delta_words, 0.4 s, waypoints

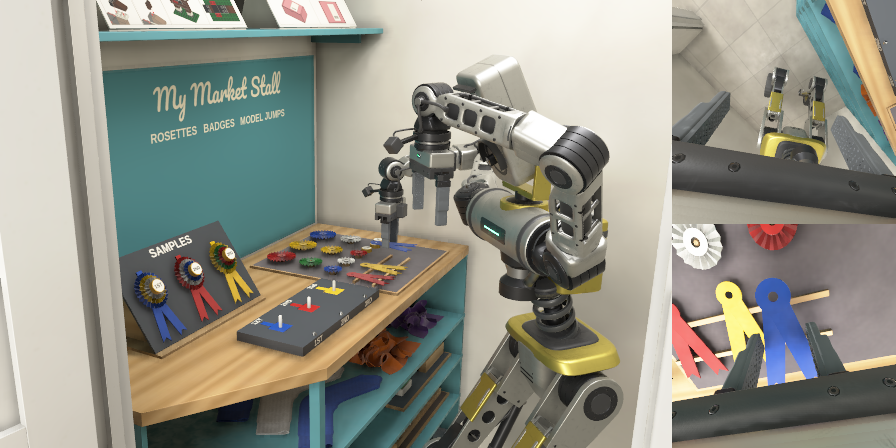R 153 596 1908, -1 100 0, 47 0 88, 46. L 177 342 1289, 0 100 0, -24 0 97, 110. Base. Camera 1533, 0 27 96, 100 0 0

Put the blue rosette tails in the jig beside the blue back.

R left 63 up 10 near 129 tipaway 0 close 1 L right 0 B500500500
